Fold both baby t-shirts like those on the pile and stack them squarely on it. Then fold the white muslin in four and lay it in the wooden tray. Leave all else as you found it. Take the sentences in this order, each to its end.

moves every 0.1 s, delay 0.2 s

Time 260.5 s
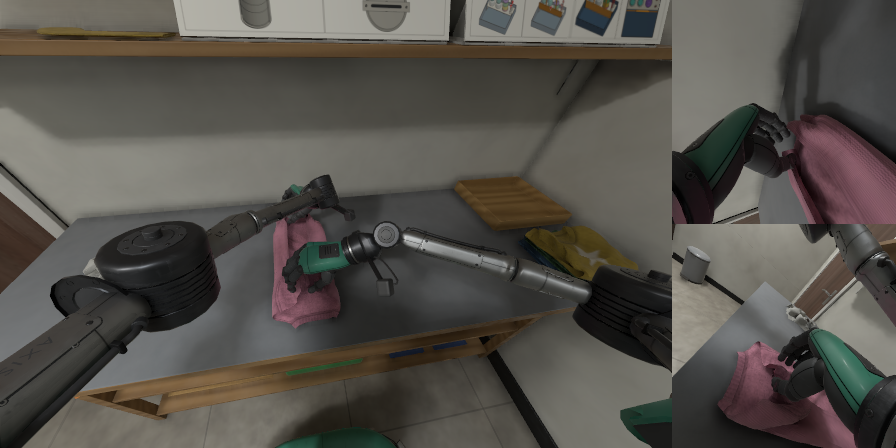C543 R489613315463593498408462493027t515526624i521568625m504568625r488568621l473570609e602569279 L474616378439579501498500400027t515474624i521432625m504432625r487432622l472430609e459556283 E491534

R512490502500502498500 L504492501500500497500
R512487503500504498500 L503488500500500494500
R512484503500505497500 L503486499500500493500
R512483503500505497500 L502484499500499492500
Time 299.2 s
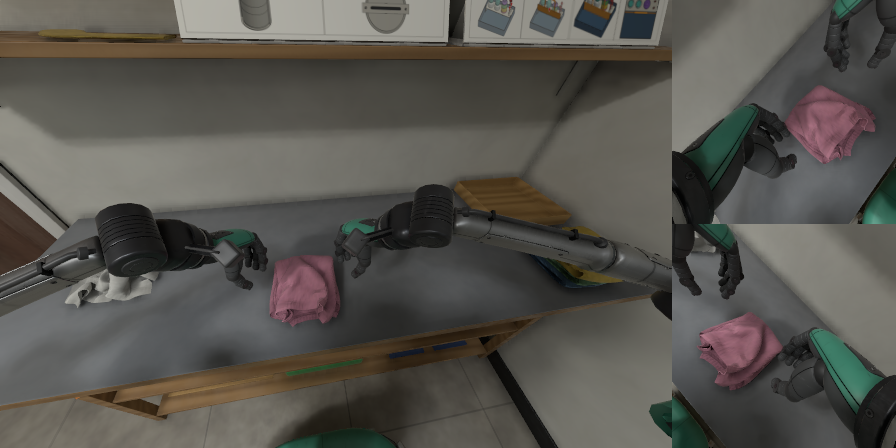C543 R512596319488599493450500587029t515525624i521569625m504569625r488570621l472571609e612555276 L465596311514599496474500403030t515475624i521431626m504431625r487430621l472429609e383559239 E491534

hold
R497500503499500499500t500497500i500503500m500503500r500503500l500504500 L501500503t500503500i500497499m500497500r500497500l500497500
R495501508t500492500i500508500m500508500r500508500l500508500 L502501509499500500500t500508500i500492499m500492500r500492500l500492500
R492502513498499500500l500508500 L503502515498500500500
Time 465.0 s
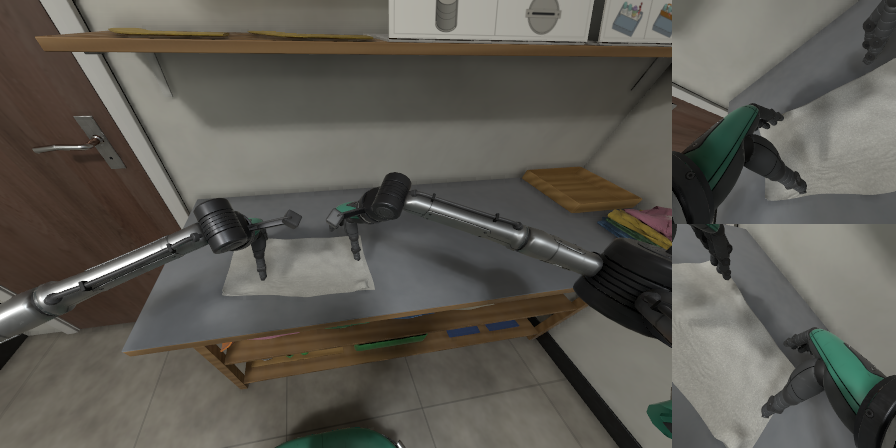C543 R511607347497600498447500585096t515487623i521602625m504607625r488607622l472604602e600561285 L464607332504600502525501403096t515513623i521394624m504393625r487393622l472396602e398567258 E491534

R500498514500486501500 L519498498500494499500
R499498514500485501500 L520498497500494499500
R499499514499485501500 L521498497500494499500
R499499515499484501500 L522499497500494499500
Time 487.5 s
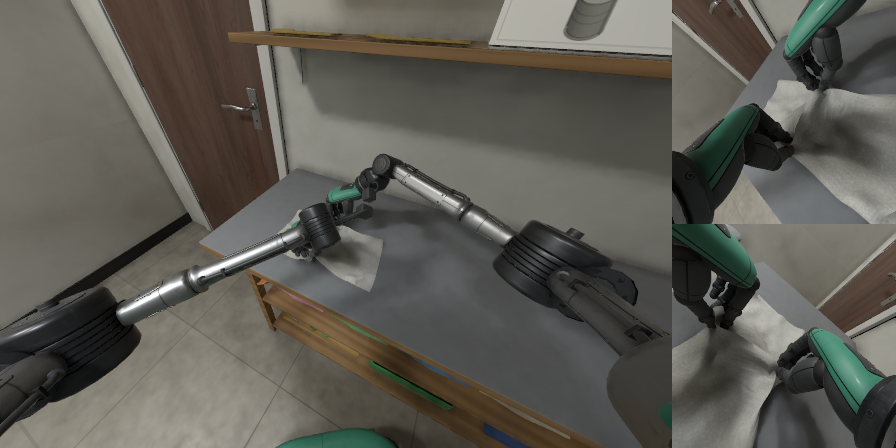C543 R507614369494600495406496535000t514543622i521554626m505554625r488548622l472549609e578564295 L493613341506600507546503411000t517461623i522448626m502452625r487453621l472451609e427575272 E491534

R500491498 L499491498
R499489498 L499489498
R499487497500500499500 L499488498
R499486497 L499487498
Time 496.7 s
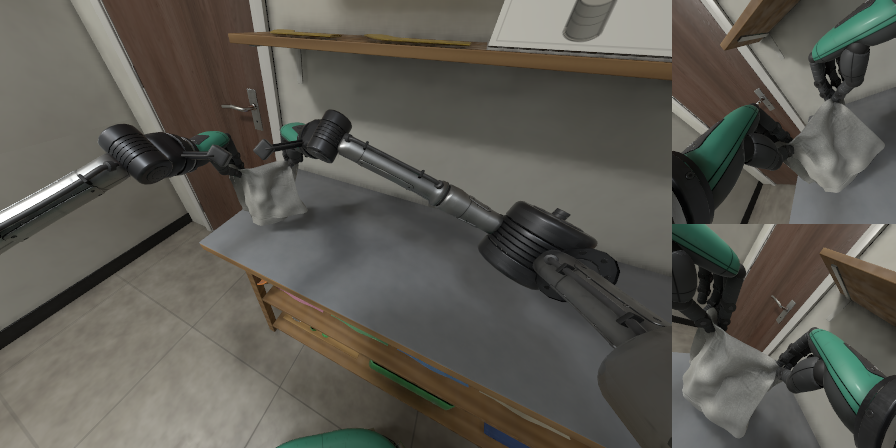C543 R477569376478588542460453579000t514543622i521554626m504554626r488547622l472549609e571559299 L448569364513588546493547412000t517461623i522448626m502452625r487453621l472451609e390557253 E491534

Rm500488494
hold
Rt504530484
hold
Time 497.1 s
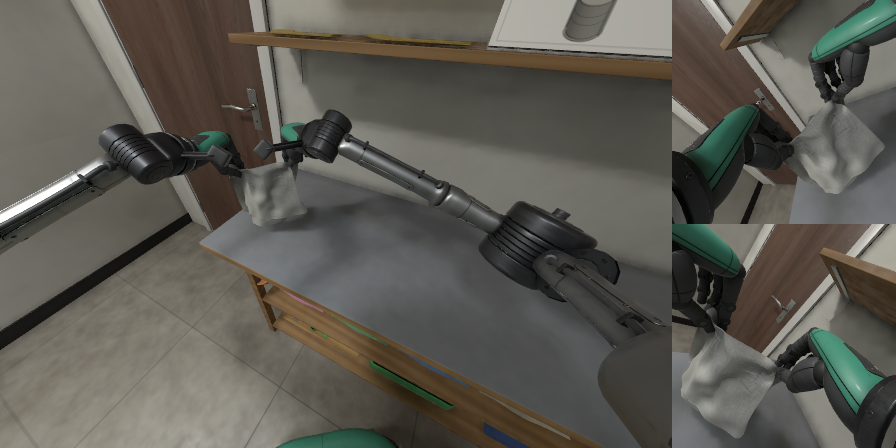C543 R477569376478588542460453579000t515543622i523553626m505554626r488547622l472549609e571559299 L448569364513588546493547412000t517461623i522448626m502452625r487453621l472451609e390557253 E491534

hold
hold
hold
hold
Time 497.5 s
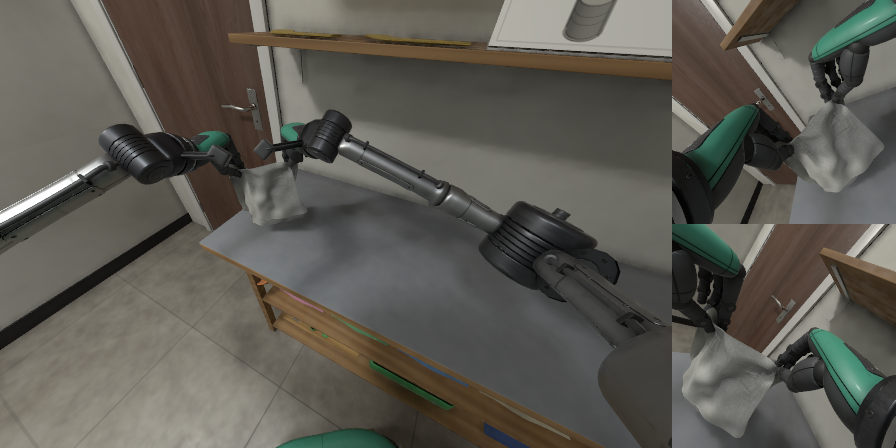C543 R477569376478588542460453579000t515543623i523553626m505554626r488547622l472549609e571559299 L448569364513588546493547412000t517461623i522448626m502452625r487453621l472451609e390557253 E491534

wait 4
Re495512497
R500499500e487526494
R499499500e482532491
R500499500501500500500e479531489
Re477529487
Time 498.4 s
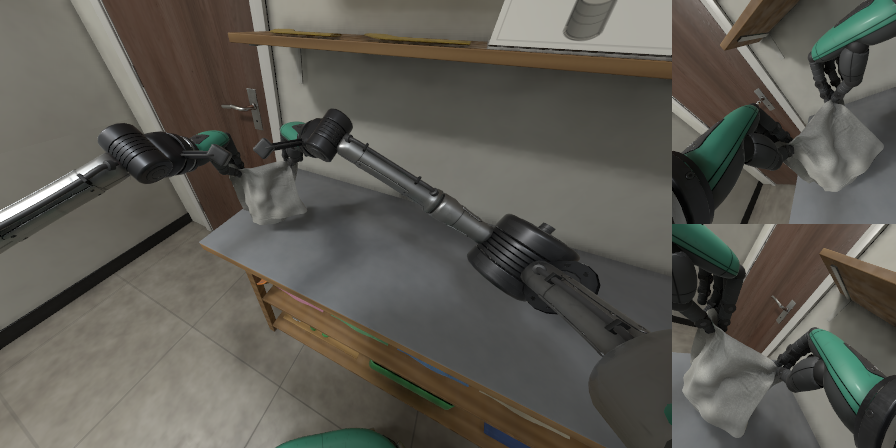C543 R477568376478588541459453579000t515543623i523553626m505554626r488547622l472549609e566567296 L448568364513588546493547412000t517461623i522448626m502452625r487453621l472451609e390557253 E491534

Re474527485
R500499500e471524484
Re469521484
R501500500e471517485
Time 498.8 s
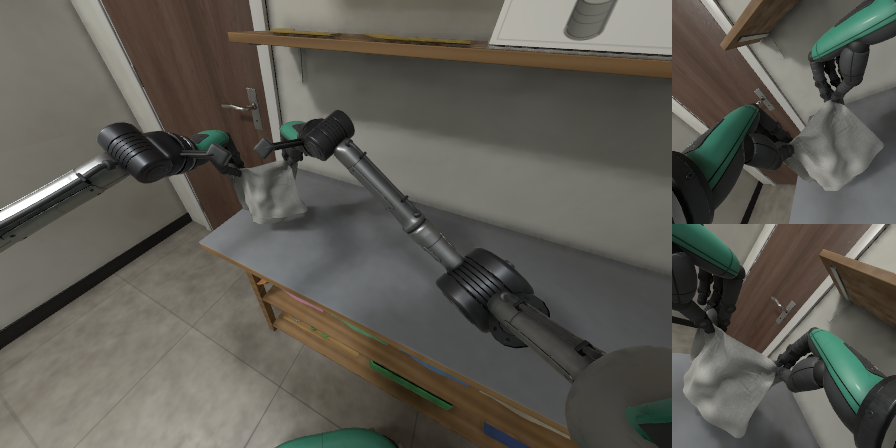C543 R477569376478588542459453578000t515543623i523553626m505554626r488547622l472549609e555579290 L448568364513588546493547412000t517461623i522448626m502452625r487453621l472451609e390557253 E491534

R501500500e482510490
hold
hold
hold
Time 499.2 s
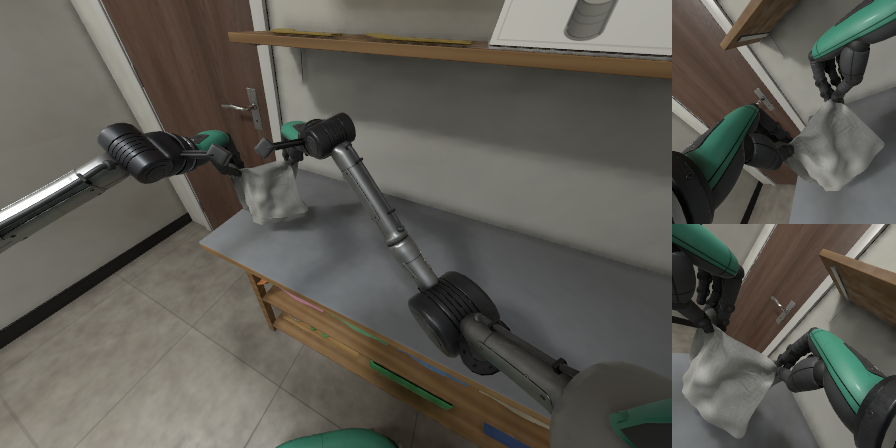C543 R477569376478588542459453578000t515543623i523553626m505554626r488547622l472549609e548583286 L448568364513588546493547412000t517461623i522448626m502452625r487453621l472451609e390557253 E491534

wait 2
B499498496
B497492486
B493484473
B489477460
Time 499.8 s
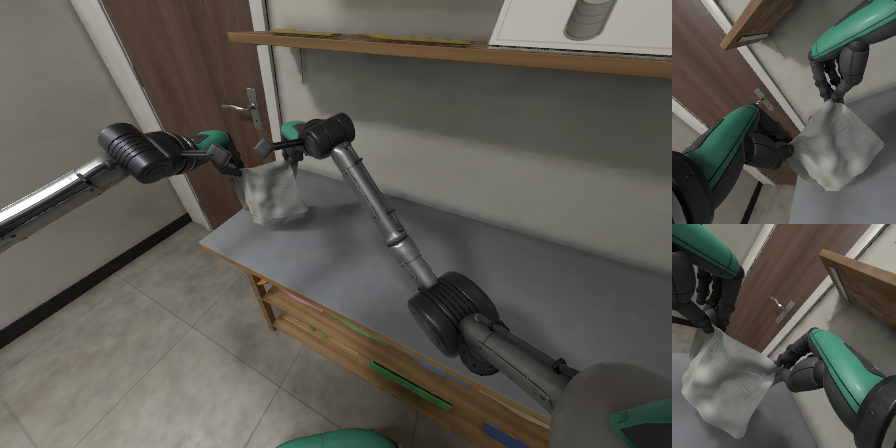C543 R477569376478588542459453578000t515543623i523553626m505554626r488547622l472549609e550583286 L448569364513588546493547412000t517461623i522448626m502452625r487453621l472451609e392557254 E491534

B486470448
B484465439
B481461432
L501499499 B479459427
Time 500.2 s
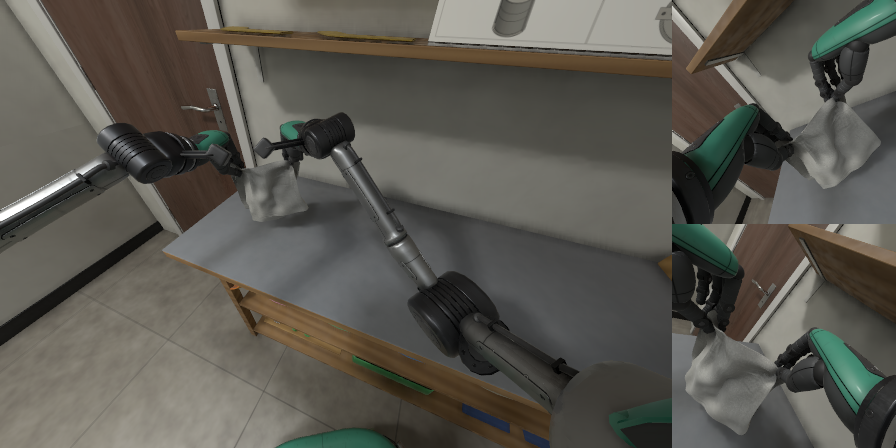C543 R477569376478588542459453578000t515544623i523553626m505554626r488547622l472549609e552583284 L448569364514588546493547412000t517461623i522448626m502452625r487453621l472451609e394557255 E491534

B479458425
B479458425
B480460428
B482463434
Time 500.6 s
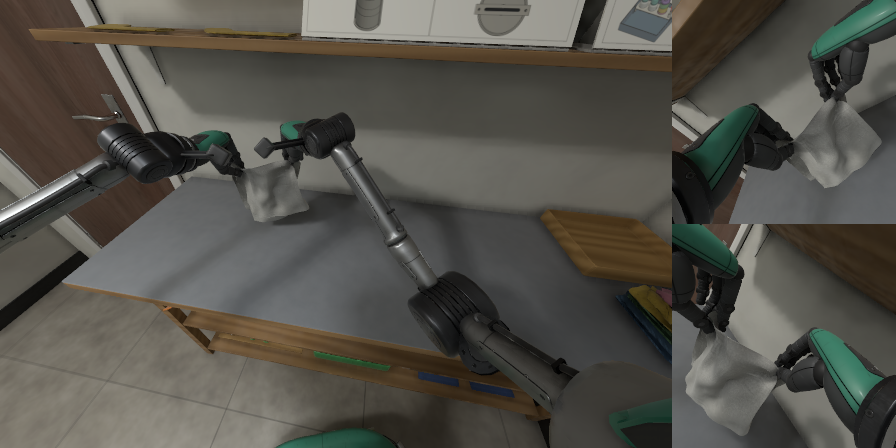C543 R477569376478588542459453578000t515544623i523553626m505554626r488547622l472549609e552583284 L448568364513588546493547412000t517461623i522448626m502452625r487453621l472451609e394557255 E491534

B485468442
B487473452
B491479464
B494487477
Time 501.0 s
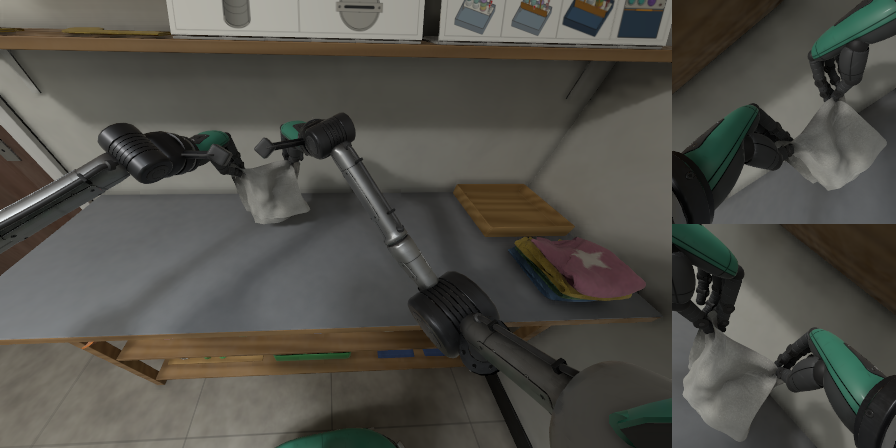C543 R477569376478588542459453578000t515544623i523553626m505554626r488547622l472549609e549583285 L448568364513588546493547412000t517461623i522448626m502452625r487453621l472451609e391557254 E491534

B498494490
B502494495
B507485493
B511472486
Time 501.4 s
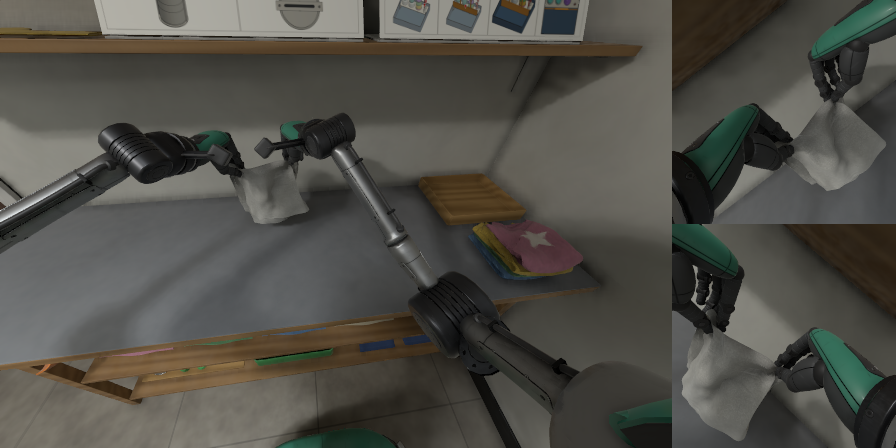C543 R477568376478588542459453578000t515544623i523553626m505554626r488547622l472549609e548583287 L448568364513588546493547412000t517461623i522448626m502452625r487453621l472451609e390557254 E491534

B514461480
B517452475
B519446471
B521442469
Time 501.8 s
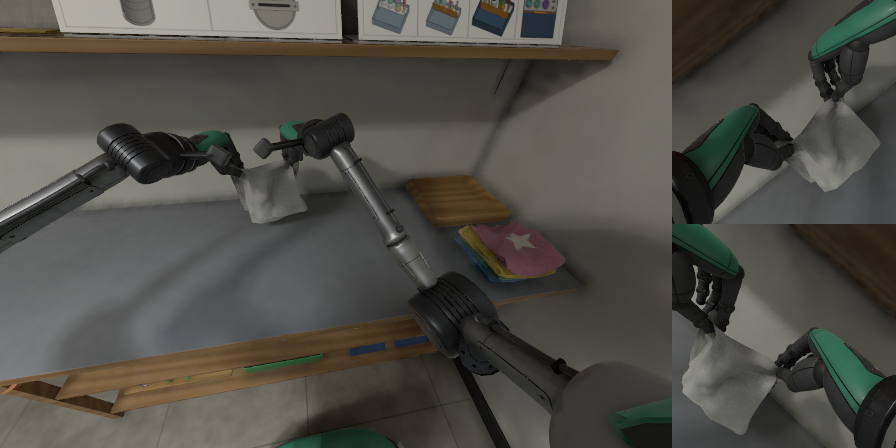C543 R477569376478588542459453578000t515544623i523553626m505554626r488547622l472549609e551583287 L448569364513588546493547412000t517461623i522448626m502452625r487453621l472451609e394557256 E491534

B521440468
B522439468
B521441468
B519446471
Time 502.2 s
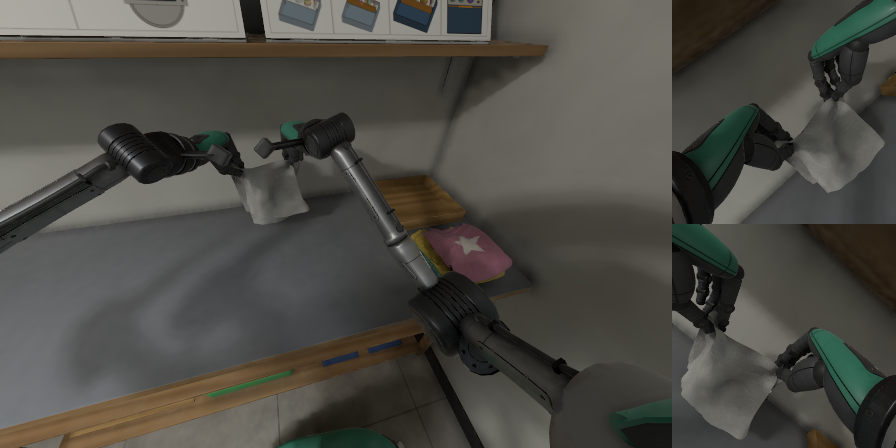C543 R477569376478588542459453578000t515544623i523553626m505554626r488547622l472549609e552583287 L448569364513588546493547412000t517461623i522448626m502452625r487453621l472451609e394557256 E491534

B516454475
B514462479
B511472485
B506484491
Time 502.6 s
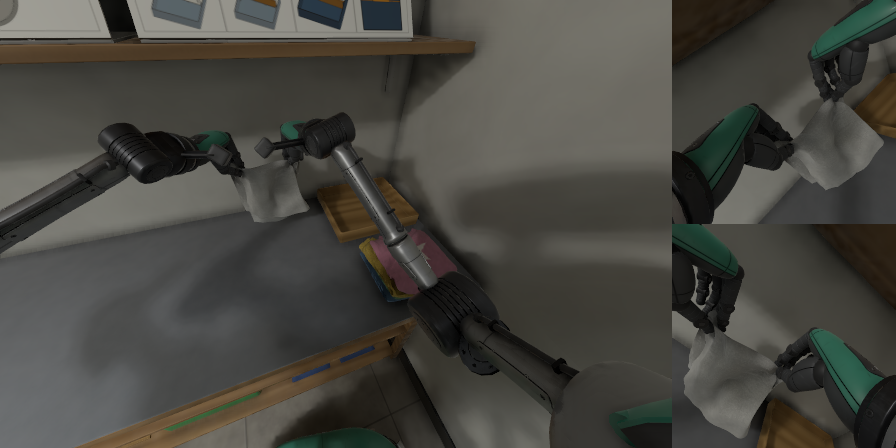C543 R477569376478588542459453578000t515544623i523553626m505554626r488547622l472549609e547583286 L448568364513588546493547412000t517461623i522448626m502452625r487453621l472451609e389557253 E491534

B502494496
hold
hold
R500500500500501500500
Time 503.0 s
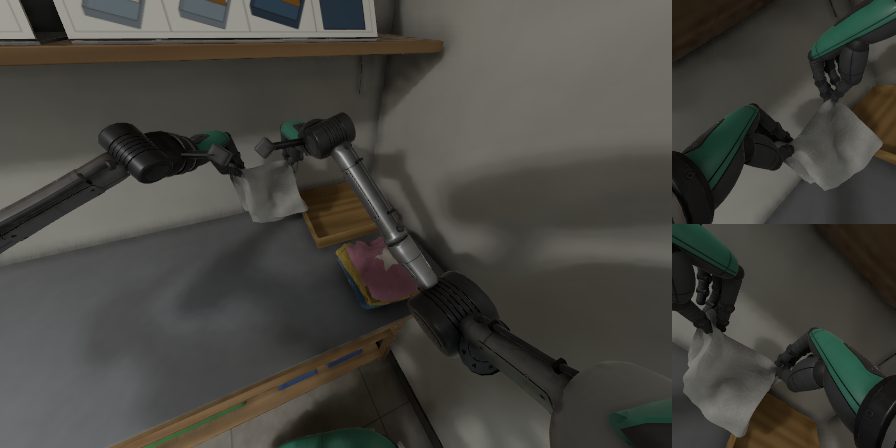C543 R477569376478588542459453578000t515544623i523553626m505554626r488547622l472549609e547583286 L448568364513588546493547412000t517461623i522448626m502452625r487453621l472451609e389557253 E491534

hold
hold
hold
hold
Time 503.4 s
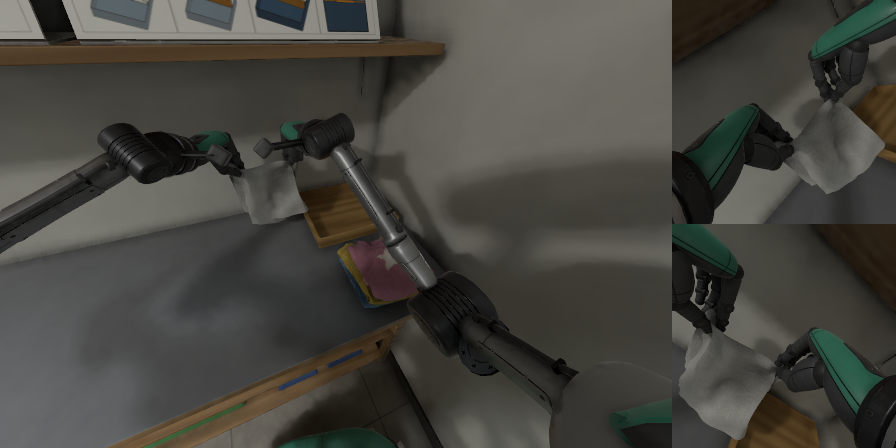C543 R477569376478588542460453579000t516544623i523553626m505554626r488547622l472549609e547583286 L448569364513588546493547412000t517461623i522448626m502452625r487453621l472451609e390557253 E491534

hold
hold
hold
hold
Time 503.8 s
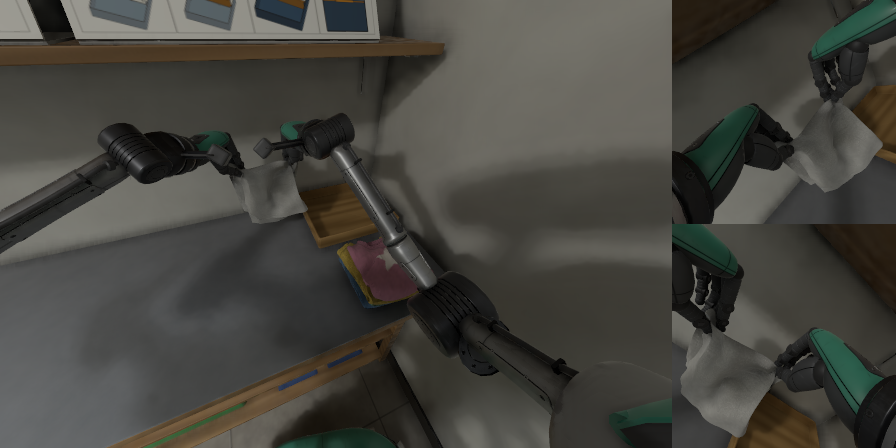C543 R477569376478588542460453579000t516544623i523553626m505554626r488547622l472549609e548583286 L448568364513588546493547412000t517461623i522448626m502452625r487453621l472451609e390557253 E491534

hold
hold
hold
hold
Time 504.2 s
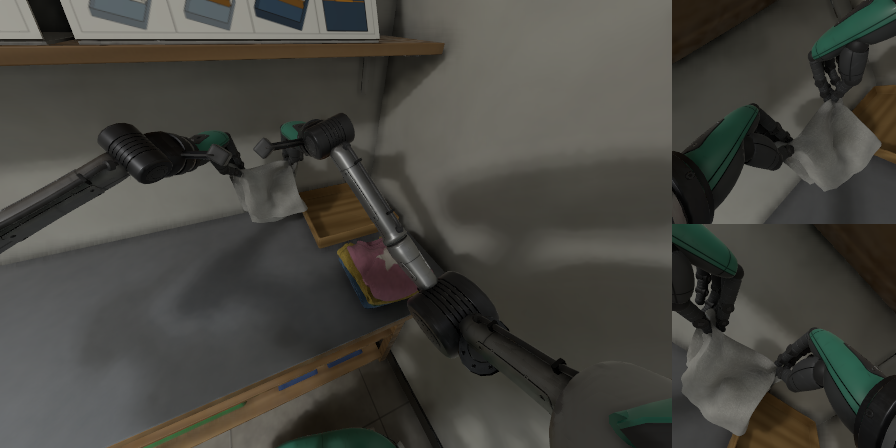C543 R477569376478588542460453579000t516544623i523553626m505554626r488547622l472549609e547583286 L448568364513588546493547412000t517461623i522448626m502452625r487453621l472451609e390557253 E491534

hold
hold
hold
hold
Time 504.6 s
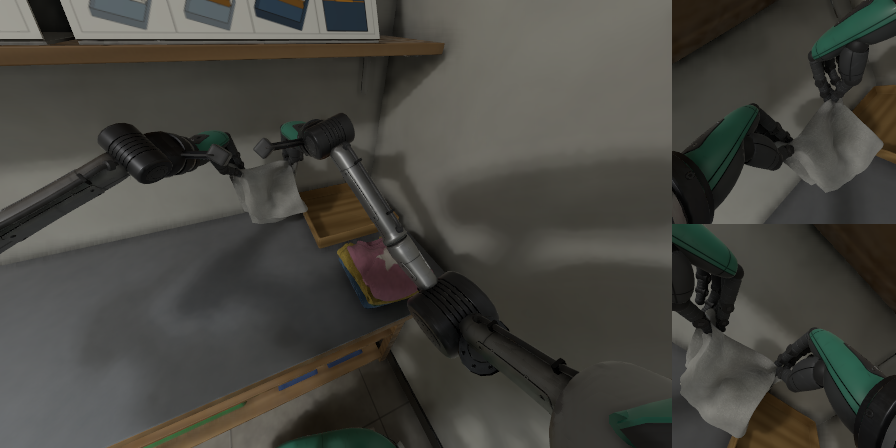C543 R477569376478588542460453579000t516544623i523553626m505554626r488547622l472549609e547583286 L448568364513588546493547412000t517461623i522448626m502452625r487453621l472451609e390557253 E491534

R504499499 L504499499
R509498498e512499503 L509498498
R514498497e521497505 L514497497499500500500
R518497496499500499500e526496506 L518497496
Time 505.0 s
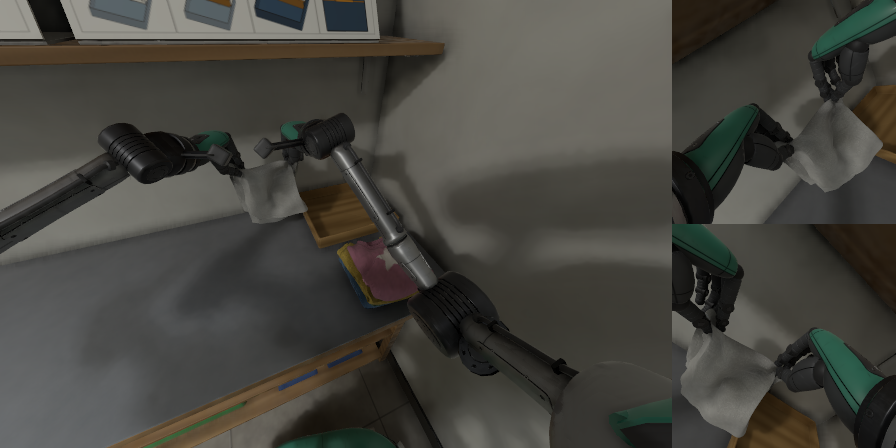C543 R478569376478588542460453579000t516544623i523553626m505554626r488547622l472549609e550583286 L449568364513588546493547412000t517461623i522448626m502452625r487453621l472451609e391557254 E491534

R523496495e528496504 L523496496499501501500
R527495494499501499500e525499501 L527496495
R528495494 L529494494499501500500
R528496494498500500500 L529495494
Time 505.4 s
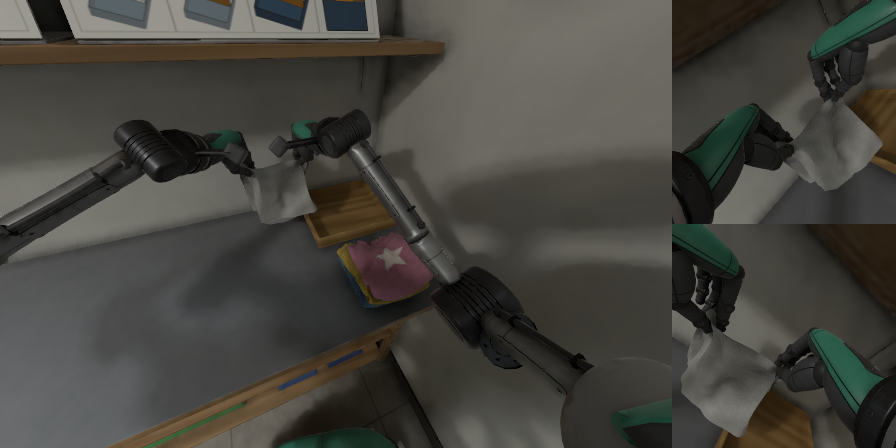C543 R487567374479589541460454579000t516544623i523553626m505554626r488547622l472549609e561582288 L458567362513588545492546412000t517461623i522448626m502452625r487453621l472451609e394557258 E491534

R529495494498500500500 L528495495499500500500
R529495494 L528496495498500501500
R528495494499501499500 L528495494
R527495494 L528494494499501500500
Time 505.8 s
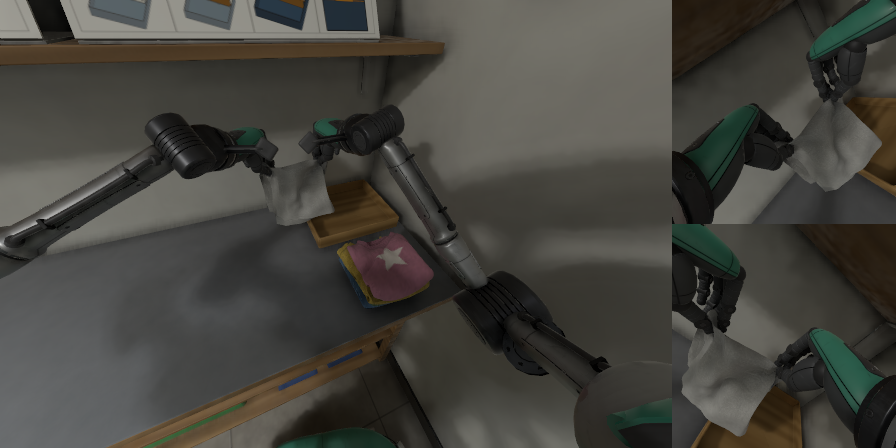C543 R499565372480589540460455580000t516544623i523553626m505554626r488547622l472549609e569583286 L470565360513589543492544411000t517461623i522448626m502452625r487453621l472451609e400558264 E491534

R524496494499500499500 L525495495499501500500e513496512
R521496496499500499500 L520497496
R515497497 L515498497
R510498498 L510498498499500500500
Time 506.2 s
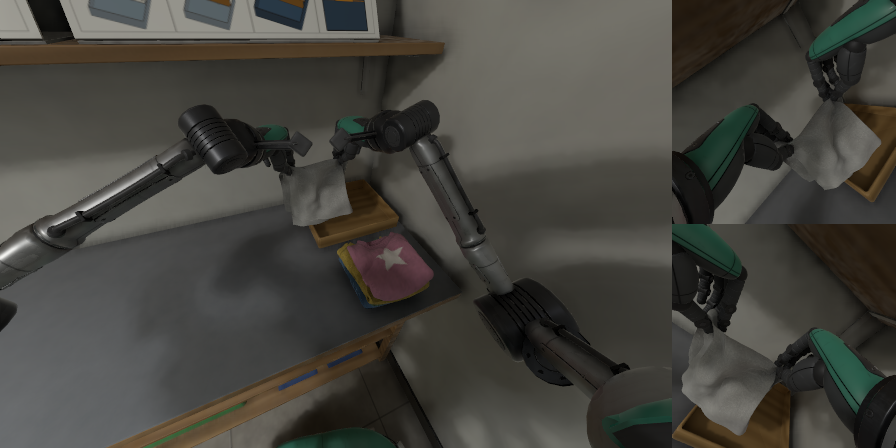C543 R510563369481590539460457581000t516544623i523553626m505554626r488547622l472549609e576584284 L481563357513590542490543410000t517461623i522448626m502452625r487453621l472451609e405557269 E491534

R505499499 L505498499
hold
hold
hold
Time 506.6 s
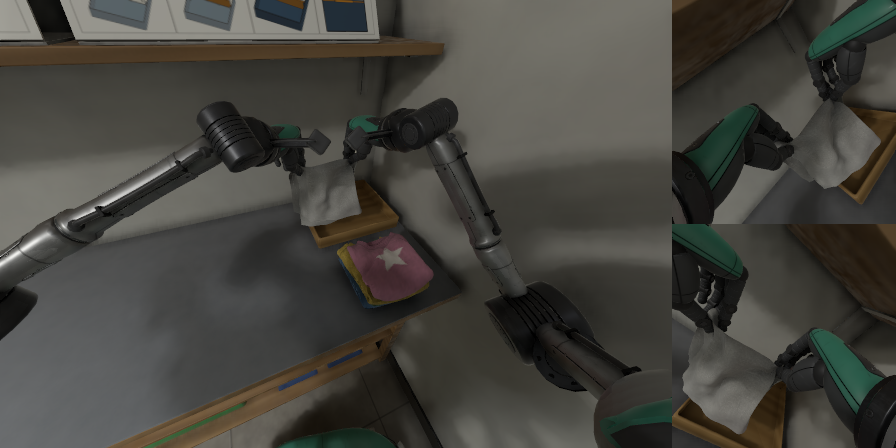C543 R514563368481590538460457581000t516544623i523553626m505554626r488547622l472549609e578584283 L485563357513590541491542410000t517461623i522448626m502452625r487453621l472451609e407557271 E491534

hold
hold
hold
hold
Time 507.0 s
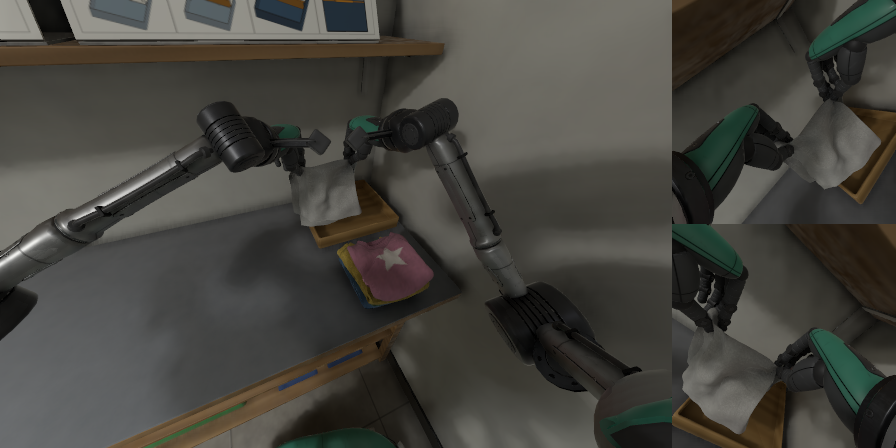C543 R514563368481590538460457581000t516544623i523553626m505554626r488547622l472549609e578584283 L485563357513590541490542410000t517461623i522448626m502452625r487453621l472451609e407557271 E491534

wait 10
Re491505499
R500499500e479511497
R500499500e471513496
Re469512495
Re468511494
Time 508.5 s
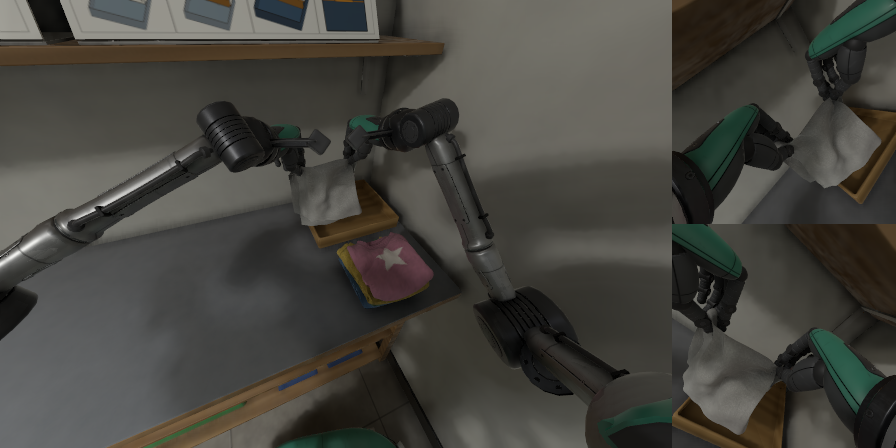C543 R514563369481590538460457581000t516544623i523553626m505554626r488547622l472549609e570587282 L485563357513590541490542410000t517461623i522448626m502452625r487453621l472451609e407557271 E491534

Re476507496
hold
R501500500500501499500
hold
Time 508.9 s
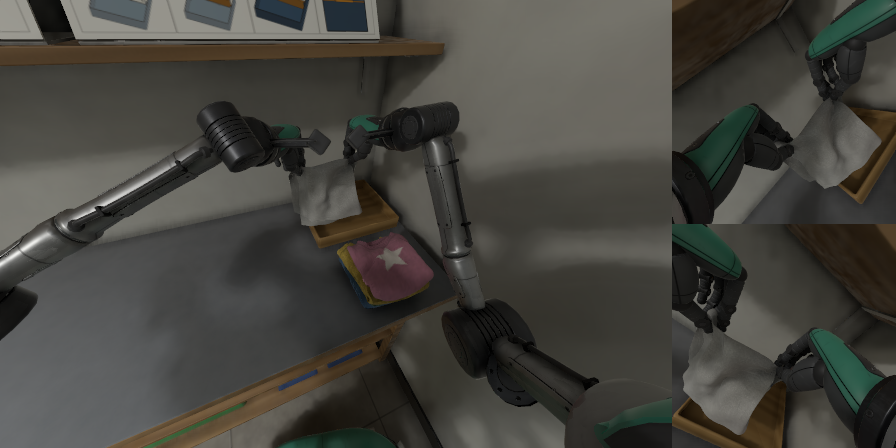C543 R514563368481591538460457581000t516544623i523553626m505554626r488547622l472549609e561591280 L485563357513590541491542410000t517461623i522448626m502452625r487453621l472451609e407557271 E491534

hold
R500499499
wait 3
R504500499 L504500498
R508500497499500500500e512499500 L508500497
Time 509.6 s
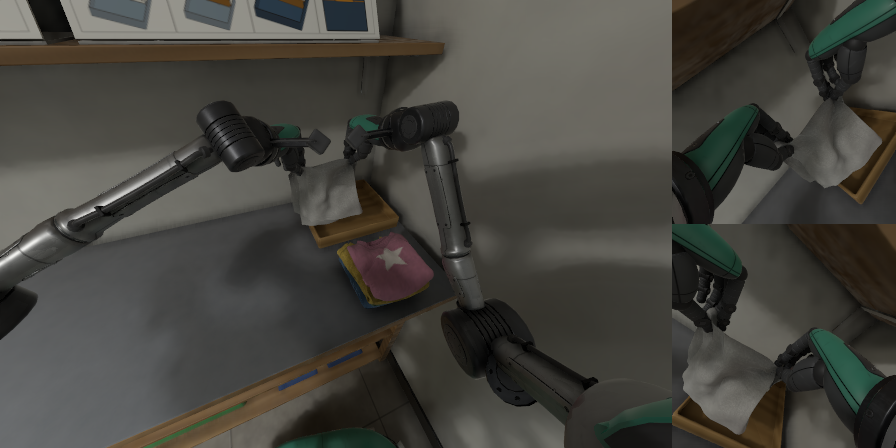C543 R514563368482591538460458581000t516544623i523553626m505554626r488547622l472549609e561590280 L485563357513590541490542410000t517461623i522448626m502452625r487453621l472451609e407557271 E491534

R513500496e520497501 L513500496499501500500
R517500495498501499500e519498499 L518500495498501500500
R522500493498501499500 L522500493497501500500
R525499492497501499500 L525500492497501501500
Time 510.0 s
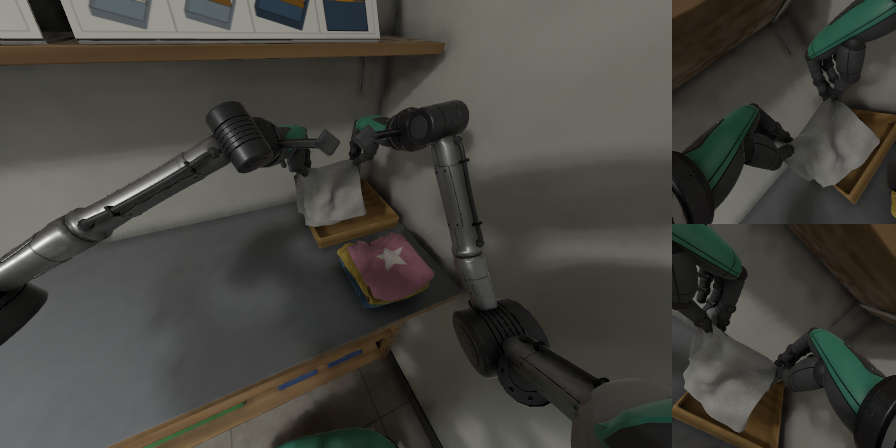C543 R519563367483591537461459582000t516544623i523553626m505554626r488547622l472549609e567590280 L490563355513591539490541409000t517461623i522448626m502452625r487453621l472451609e410557273 E491534

R527500491497501499500 L527500491497501501500
R526500492497501499500 L527500492498501500500
R523500493498501499500 L524500493498501500500
R519500494498501499500 L519500494498501500500e513496507
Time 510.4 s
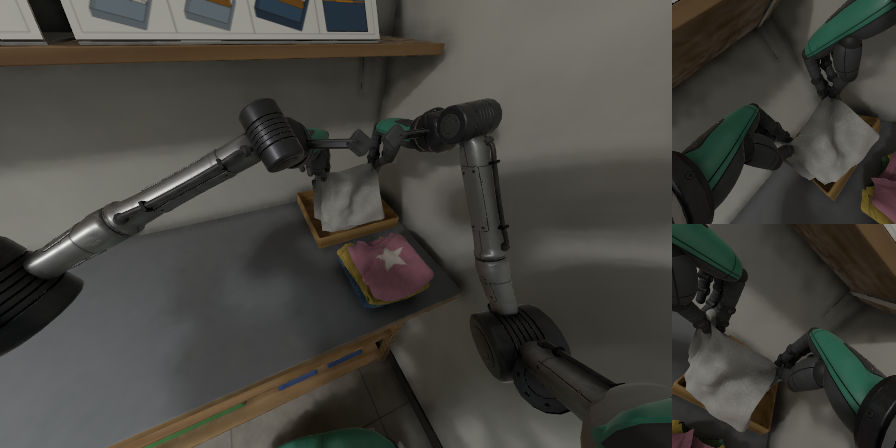C543 R530563363484593533461463585000t516544622i523553626m505554626r488547622l472549609e573591278 L501563352513593535488537408000t517461623i522448626m502452625r487453621l472451609e418557277 E491534

R514500495 L514500495498501500500e509495505
R509499496499500499500 L509500496
R505500498499500499500 L505500498
hold
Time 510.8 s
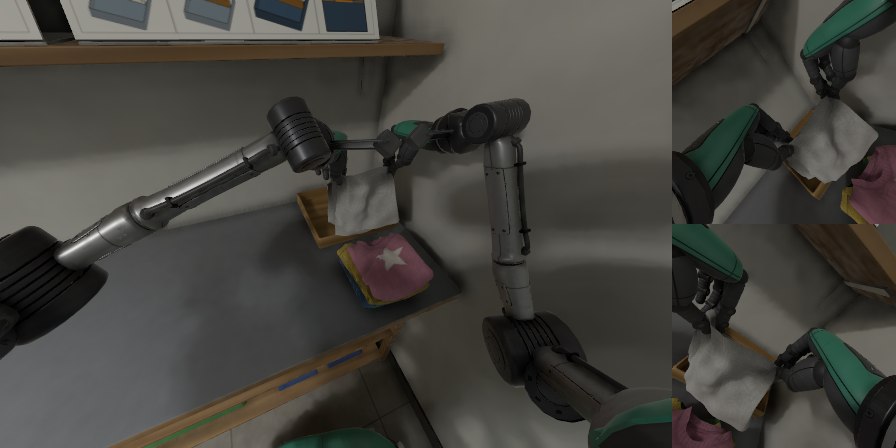C543 R537563361485594532461465585000t516544622i523553626m505554626r488547622l472549609e576591277 L508564349513594533487534407000t517461623i522448626m502452625r487453621l472451609e423556279 E491534

hold
hold
hold
hold
hold
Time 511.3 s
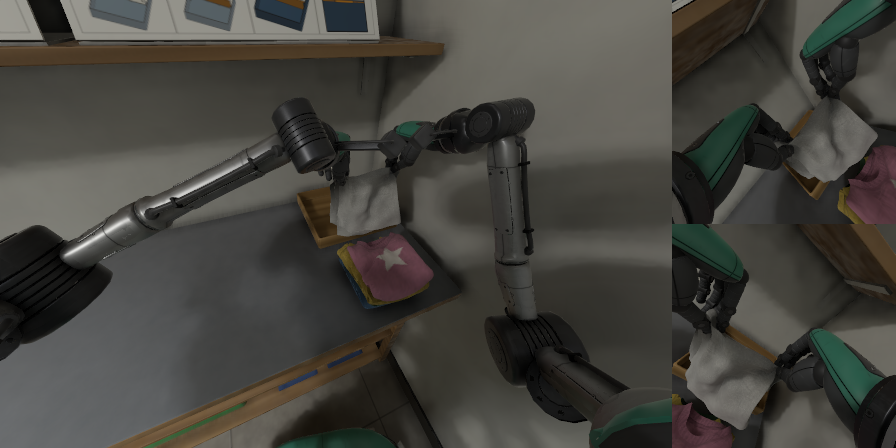C543 R537564361486594531461466586000t516544622i523553626m505554626r488547622l472549609e577591277 L508564349513594533487534407000t517461623i522448626m502452625r487453621l472451609e423556280 E491534

hold
hold
hold
hold
hold
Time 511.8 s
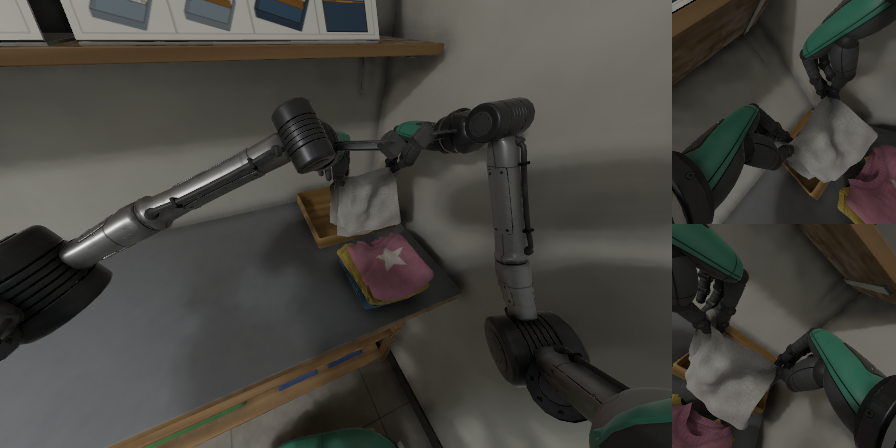C543 R537564361486594531461466586000t516544622i523553626m505554626r488547622l472549609e577591277 L508564349513594533487534407000t517461623i522448626m502452625r487453621l472451609e423556280 E491534

hold
R501501498 L501501498
R501504497 L501504497
R502507496 L502507495
R503509495 L502509494
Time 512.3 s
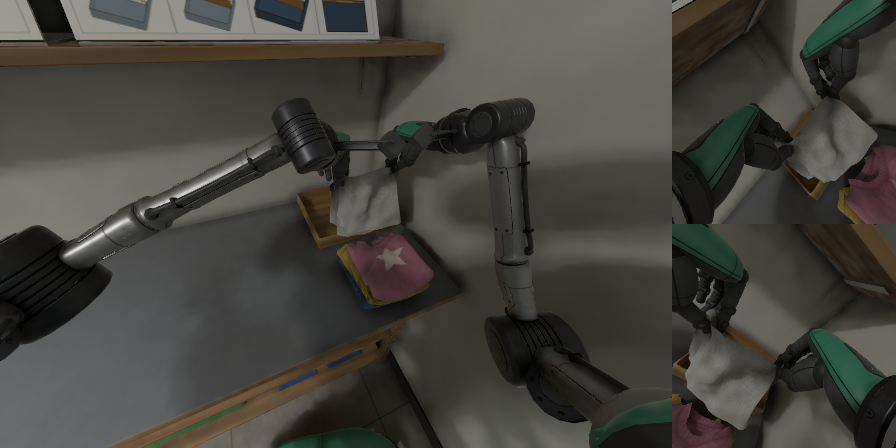C543 R537564360486594531461466586000t516544622i523553626m505554626r488547622l472549609e577591276 L509564349513594533487534407000t517461623i522448626m502452625r487453621l472451609e423556279 E491534

R503512494 L502512494
R502515494500501500500 L502515495
R501517497 L501517496
R500518499 L500518498
